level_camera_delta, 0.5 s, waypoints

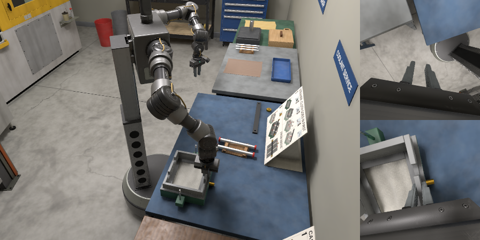R 102 1030 882, 4 98 19, 96 1 -28, 12. L 98 973 1769, 0 100 0, -75 0 -66, 26. Base. Camera 1954, -2 62 79, 100 3 0

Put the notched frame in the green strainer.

R499501500500500500514 L500500500 B500500500
